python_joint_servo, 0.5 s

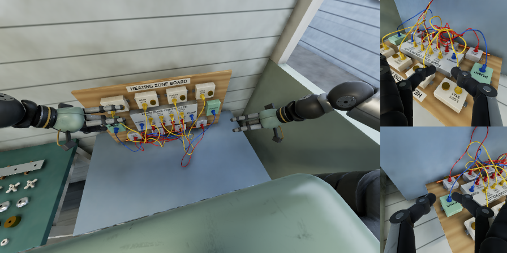R joints 103 105 -102 133 -60 5 31, 406 -368 299, 41 36 -84, -5 92 38, 26, tips 0 -22 145, 23 102 129, 0 21 146, -23 102 129. L joints -36 107 42 129 -46 16 61, 482 220 391, 30 -52 -80, 8 85 -53, 25, tips 0 22 145, 23 -97 134, 0 -21 147, -23 -103 129. Torso joints 857. Base. Camera 125 -18 775, 58 -15 -80, -24 -97 0
right.servo_j([1.792, 1.840, -1.787, 2.324, -1.043, 0.089, 0.540])
right.gripper.move(0.026)
right.move_thumb(0.000, -0.022, 0.145)
right.move_index(0.023, 0.102, 0.129)
right.move_middle(0.000, 0.021, 0.146)
right.move_ring(-0.023, 0.102, 0.129)
left.servo_j([-0.632, 1.869, 0.726, 2.250, -0.804, 0.283, 1.066])
left.gripper.move(0.025)
left.move_thumb(0.000, 0.022, 0.145)
left.move_index(0.023, -0.097, 0.134)
left.move_middle(0.000, -0.021, 0.147)
left.move_ring(-0.023, -0.103, 0.129)
torso.move(0.857)
base.move(0.000, 0.000, 0.000)

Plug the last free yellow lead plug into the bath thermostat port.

right.servo_j([1.790, 1.837, -1.789, 2.321, -1.041, 0.087, 0.539])
right.move_index(0.023, 0.102, 0.130)
left.servo_j([-0.495, 1.388, 0.741, 2.177, -1.306, 0.330, 0.616])
left.move_index(0.023, -0.102, 0.130)
left.move_ring(-0.023, -0.102, 0.129)
